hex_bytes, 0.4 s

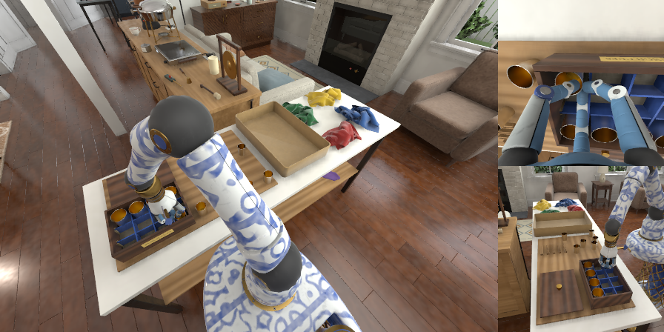R -285 685 324, 9 100 1, -100 9 -3, 5, tips 0 -11 147, 8 7 145, -7 7 145. Base. Camera 756, 0 77 64, 100 0 0

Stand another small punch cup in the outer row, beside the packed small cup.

7AA7636757F17FF801D7780078A80986381F817793827812800800800
